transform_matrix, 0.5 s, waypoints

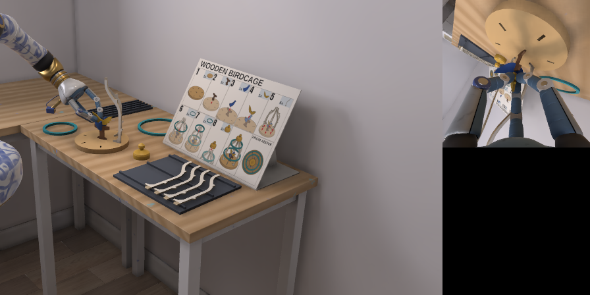R 565 286 883, 39 -68 -63, 85 52 -4, 3, tips 0 -12 146, 7 4 147, -7 4 147. Base. Camera -170 -1206 1478, 60 70 -38, 78 -63 6
matrix: -0.352 0.852 0.387 0.565 0.521 0.522 -0.675 0.286 -0.777 -0.036 -0.628 0.883; gripper: 0.003; thumb: 0.000 -0.012 0.146; index: 0.007 0.004 0.147; middle: -0.007 0.004 0.147
base: 0.000 0.000 0.000

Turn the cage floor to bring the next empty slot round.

matrix: -0.307 0.851 0.427 0.561 0.545 0.525 -0.654 0.284 -0.780 0.032 -0.625 0.883; gripper: 0.000; thumb: 0.000 -0.005 0.143; index: 0.004 -0.001 0.145; middle: -0.006 0.001 0.146
